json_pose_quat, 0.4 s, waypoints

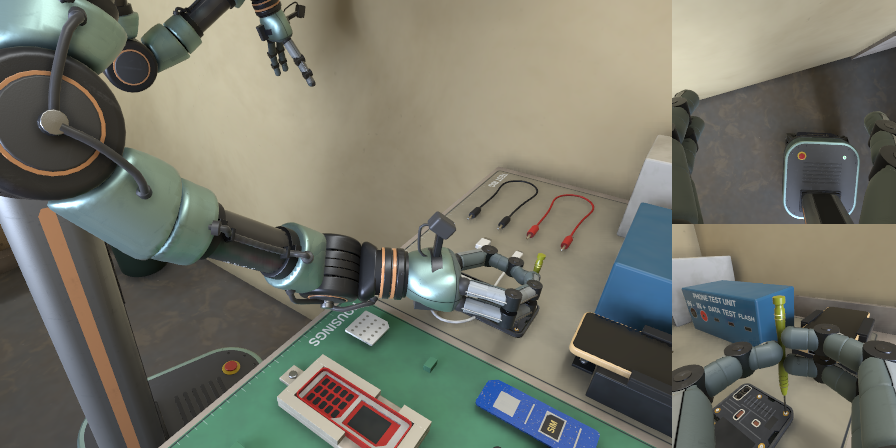R 337 -517 80, 79 -61 -2, -61 -79 1, 0, tips 0 -10 130, 12 6 131, -12 7 131. L 439 242 161, 37 0 -93, 0 -100 0, 126, tips 0 75 145, 12 -74 147, -12 -74 147. Base. Camera -73 -733 398, 47 72 -51, 84 -54 0
{"right": {"position": [0.337, -0.517, 0.080], "rotation": [0.228, 0.679, -0.226, 0.661], "gripper": 0.000, "thumb": [0.000, -0.010, 0.130], "index": [0.012, 0.006, 0.131], "middle": [-0.012, 0.007, 0.131]}, "left": {"position": [0.439, 0.242, 0.161], "rotation": [0.001, -0.982, 0.000, -0.189], "gripper": 0.126, "thumb": [0.000, 0.075, 0.145], "index": [0.012, -0.074, 0.147], "middle": [-0.012, -0.074, 0.147]}, "base": [0.000, 0.000, 0.000]}

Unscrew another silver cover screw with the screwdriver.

{"right": {"position": [0.337, -0.516, 0.078], "rotation": [0.102, 0.710, -0.097, 0.690], "thumb": [0.000, 0.006, 0.121], "index": [0.012, -0.012, 0.116], "middle": [-0.012, -0.012, 0.113]}, "left": {"position": [0.440, 0.242, 0.161]}}
